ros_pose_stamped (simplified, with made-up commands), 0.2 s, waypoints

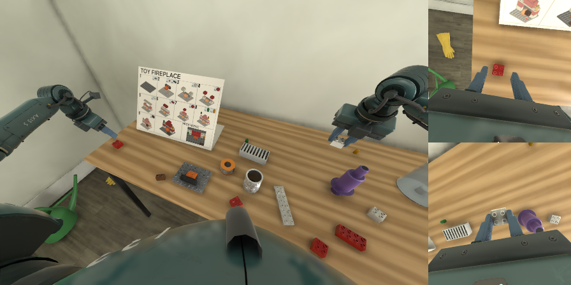R 501 -339 171, 27 -8 -96, -43 -90 -4, 31. L 516 520 83, 29 -12 -95, -38 -92 0, 51. Base. Camera 110 11 498, 70 10 -71, 14 -99 0
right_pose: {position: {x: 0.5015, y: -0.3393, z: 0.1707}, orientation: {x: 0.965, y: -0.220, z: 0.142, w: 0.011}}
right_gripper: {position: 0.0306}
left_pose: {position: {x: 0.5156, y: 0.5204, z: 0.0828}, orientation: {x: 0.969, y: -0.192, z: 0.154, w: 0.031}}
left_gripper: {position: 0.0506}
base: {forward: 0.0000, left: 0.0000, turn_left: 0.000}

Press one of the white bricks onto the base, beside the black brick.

right_pose: {position: {x: 0.4993, y: -0.2835, z: 0.1707}, orientation: {x: 0.981, y: -0.126, z: 0.148, w: 0.000}}
right_gripper: {position: 0.0000}
left_pose: {position: {x: 0.5156, y: 0.5204, z: 0.0829}, orientation: {x: 0.969, y: -0.192, z: 0.154, w: 0.031}}
